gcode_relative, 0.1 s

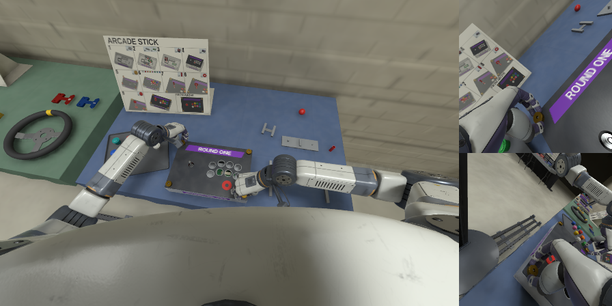R 274 -70 77, 0 -1 -100, -3 100 -1, 17, tips 14 31 124, 24 62 125, 7 64 125, -9 40 61, -21 40 56. L 530 194 77, 0 1 -100, -90 44 0, 17, tips 16 -31 124, 24 -63 125, 6 -63 125, -10 -40 61, -21 -40 55. Base. Head -3 62. Camera 114 -2 728, 47 -2 -88, -5 -100 0

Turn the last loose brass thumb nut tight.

T1 G91 G1 X0.0 Y1.1 Z0.1 A0.1 B-0.4 C-10.4 S2.0
T2 G91 G1 X0.1 Y1.2 Z0.0 A0.0 B-0.1 C-10.2 S1.9
